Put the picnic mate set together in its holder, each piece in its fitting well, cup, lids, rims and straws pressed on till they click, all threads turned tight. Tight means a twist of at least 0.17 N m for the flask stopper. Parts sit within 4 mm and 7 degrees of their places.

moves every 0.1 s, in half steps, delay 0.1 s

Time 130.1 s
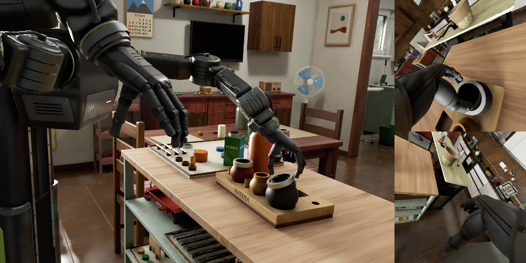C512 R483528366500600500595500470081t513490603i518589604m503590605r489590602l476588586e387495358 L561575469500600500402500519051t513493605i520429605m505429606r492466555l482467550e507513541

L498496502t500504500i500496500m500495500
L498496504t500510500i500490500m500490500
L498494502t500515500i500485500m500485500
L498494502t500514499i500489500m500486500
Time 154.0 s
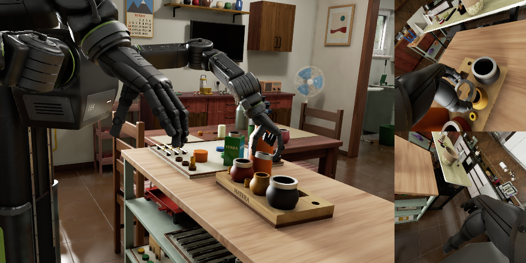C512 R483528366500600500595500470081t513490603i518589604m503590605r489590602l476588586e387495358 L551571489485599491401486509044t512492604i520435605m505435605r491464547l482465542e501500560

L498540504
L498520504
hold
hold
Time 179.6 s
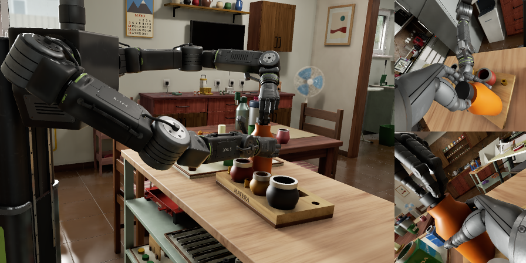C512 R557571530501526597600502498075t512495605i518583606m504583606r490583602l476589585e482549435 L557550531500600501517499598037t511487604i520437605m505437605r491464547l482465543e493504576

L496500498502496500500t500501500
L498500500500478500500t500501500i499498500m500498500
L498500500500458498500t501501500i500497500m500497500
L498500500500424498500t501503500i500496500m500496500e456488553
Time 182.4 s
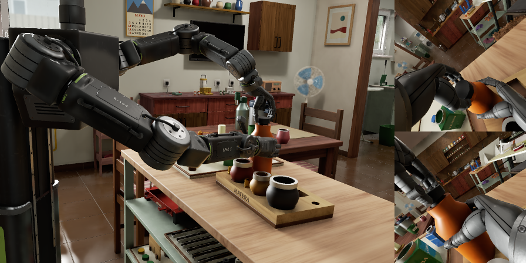C512 R557571530501526597600502498075t512495605i518583606m504582606r490583602l476589585e482549435 L557550531501600501415501447041t513486604i520432605m506434605r491466555l482467550e489487576

L498500498500542500500t501490498i499507499m499506498r500500499l501500498
L498500498500574502500t501481496i499511498m499511497r500500497e466512545
L498500500500602502500t501479495i499511498m500512497
L498500500500620502500t501478495i499512498m500512497l501500498
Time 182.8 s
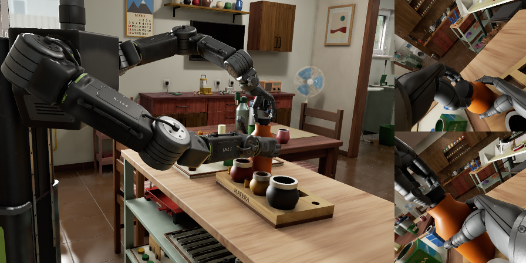C512 R557571530501526597600502498075t512495605i518583606m504582606r490583602l476589585e482549435 L557550531500600501403500476037t513484604i520434605m505434605r492466553l482467548e485489582

L498500500500630500500r500500498l500500498e456524551
L498500500500634500500r500500498
L500498500500634500500r500500498l500500498
L500498500498634500500
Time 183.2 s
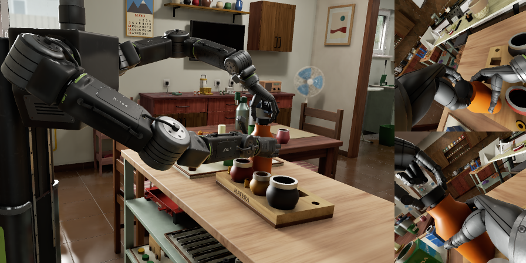C512 R557571530501526597600501498075t512495605i518583606m504582606r490582602l476589585e482550435 L556551531499600502410498543037t512484604i520434605m505434605r492466551l482467546e480492588

L502500500498634500500r500500498l500499498
L500500498498634500500
L500498498496636500500e558540453
L500498496496636502500r500499498l500499498
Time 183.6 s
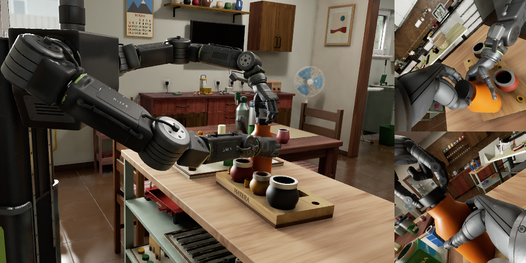C512 R557571530501526597600502498075t512495605i518583606m504582606r490582602l476589585e482550435 L557551532500600503450497587037t513484604i520434605m505435605r492466549l482466545e482498588

L498498496496632502500
L498498494496598502500
L496498496498560502500
Lt499479494r500499499
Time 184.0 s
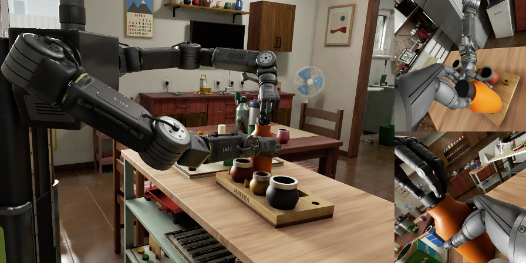C512 R557571530501526597600502498075t512495605i518583606m504582606r490582602l476589585e482549435 L557551532501600501510499599037t514484604i520434605m505435605r492465548l482465543e491502578

hold
hold
hold
Lt500483496i499508499m500508498
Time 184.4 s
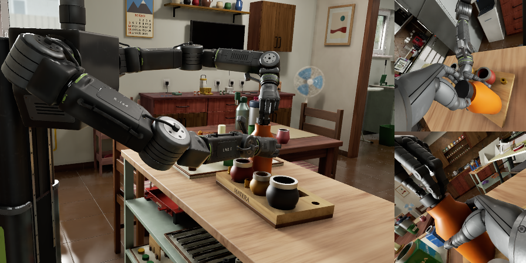C512 R557571530501526597600502498075t512495605i518583606m504582606r490582602l476589585e482549435 L557551532501600501517499598037t512485604i520435605m505435605r492464547l482465543e493503576

L496498498500498500500t500494500i500503500m500503500
Lt500501500i500499500m500499500
L498498498500494500500t500501500i500498500
L498498498500480500500t500501500i500498500m500498500
L496498498500458500500t500501500i500497500m500497500e478488528
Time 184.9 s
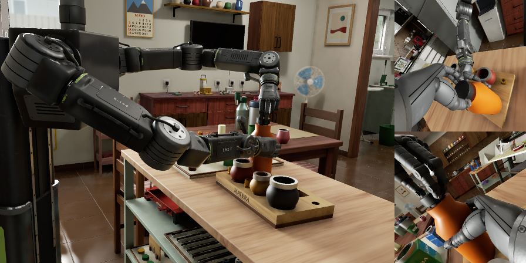C512 R557571530501526597600502498075t512495605i518583606m504582606r490582602l476589585e482549435 L557551532501600501517499599041t512487605i520433605m505434605r492464547l482465543e493503576

L496500498500426498500t500505500i500496500m500495500r500501501l500500501
L494500498500398498500t501505500i500498500m500496500r500502503l501502502
L494498498498380498500t501504500i500499500m500499500r500501505l500502504
L494496496496370498500t501501500l500501503e444464550
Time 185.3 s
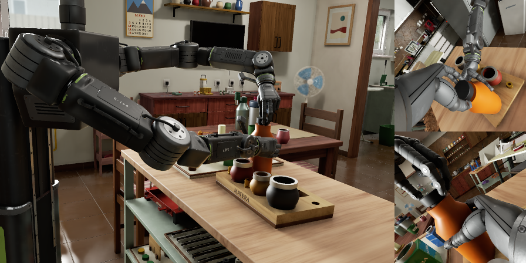C512 R557571530501526597600502498075t512495605i518583606m504582606r490582602l476589585e482549435 L557551532501600503486498599048t512491605i520430605m505429605r492465548l482466543e488501582

Rt496531501r501492501 L496496494496368496500r500500502l500500502
L496496494496366496500r500500503l500499503
L496496494496366496500e490468501
L496496494496366496500
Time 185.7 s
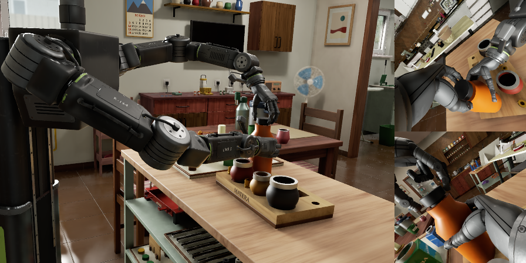C512 R557571530501526597600502498075t512495605i518583606m504582606r490582602l476589585e482549435 L557551532500600503426497568049t513492605i520430605m505430605r492466552l482467547e480495589

L500496496496366494500r500500502l500500501
L502496498498364494500l501501501e542474451
L502494498499364492500m501500500e554466432
L502494498500370494500
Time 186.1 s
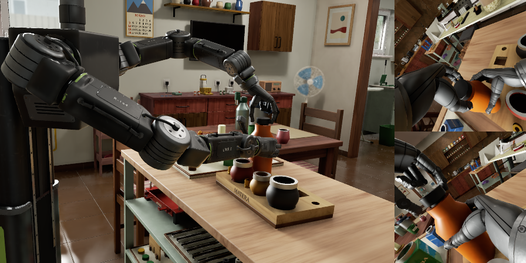C512 R557571530501526597600502498075t512495605i518583606m504582606r490582602l476589585e482549435 L556551531498600501400498505049t513492605i520430605m505430605r492466555l482466549e482491586

L500494498500402494500
L500496498502440496500e530484456
hold
hold
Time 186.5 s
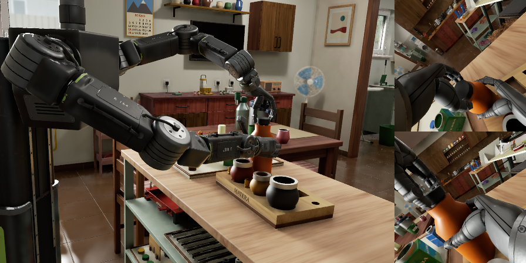C512 R557571530501526597600502498075t512495605i518583606m504582606r490582602l476589585e482549435 L557551531501600501414501449049t513492605i520430605m506430605r492466555l482467550e489487576

L498498500
hold
Lt500497500i500503500m500502500
Lt500495500i500505500m500505500
Li500505500
